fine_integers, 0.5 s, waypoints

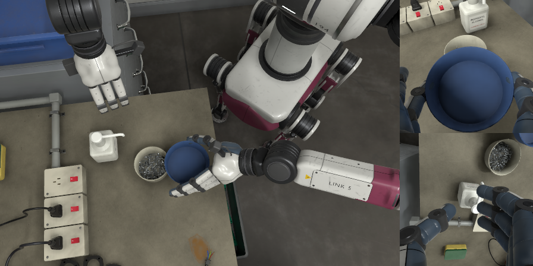R 627 -209 959, 12 13 -98, 48 86 18, 26, tips 0 -22 145, 23 22 147, 0 21 146, -23 21 146. L 624 1 845, 42 -76 -50, -91 -39 -16, 125, tips 0 62 147, 23 -87 140, 0 -81 144, -23 -52 151. Camera 783 133 1640, -28 -18 -94, -60 80 2
62692,-20909,95921,7760,29492,2476,2601,0,-2249,14470,2303,2157,14686,0,2122,14642,-2303,2130,14621,62380,88,84458,19495,-14058,12512,12508,0,6222,14693,2303,-8742,14002,0,-8057,14381,-2303,-5183,15088

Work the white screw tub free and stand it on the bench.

62681,-20920,95929,7759,29490,2470,2584,0,-2281,14464,2303,2153,14612,0,2087,14640,-2303,2138,14615,68346,5518,80354,20809,-12802,13120,11046,0,5729,14793,2303,-8751,14007,0,-8001,14357,-2303,-4202,15107
